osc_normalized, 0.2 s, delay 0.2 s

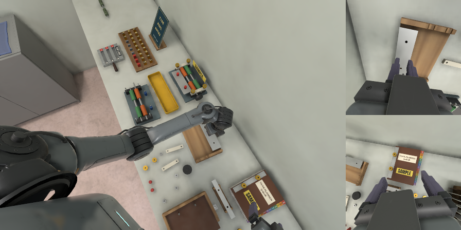R 330 -300 202, 57 0 -82, 0 -100 0, 94. L 504 38 77, 0 0 -100, -90 44 0, 22. Base. Head 42 69. Camera 202 37 902, 27 24 -93, 66 -75 0

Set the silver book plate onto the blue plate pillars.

[0.000, 0.000, 0.000, 0.000, 0.000, 0.000, -1.00, -0.001, 0.002, -0.034, 0.000, 0.000, 0.000, -0.32, 0.000, 0.000, 0.000, 0.000, 0.000]
